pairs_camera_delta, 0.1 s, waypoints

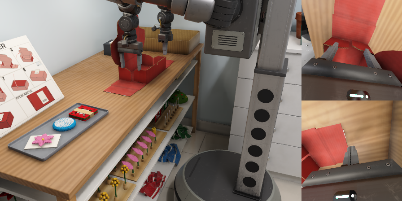R 87 -292 1692, 1 90 44, 43 -40 81, 0. L -95 -164 1341, 1 90 44, -90 -18 39, 80. Base. Camera 1283, -1 -90 -44

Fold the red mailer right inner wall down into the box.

R: position x=+1 y=+5 z=+5 rotation rx=+0.0 ry=+0.5 rz=-0.3 grip=+5 | L: position x=+1 y=+7 z=+2 rotation rx=-0.2 ry=+0.0 rz=-0.3 grip=+1 | base forward=+0 left=+0 turn_left=+0.0
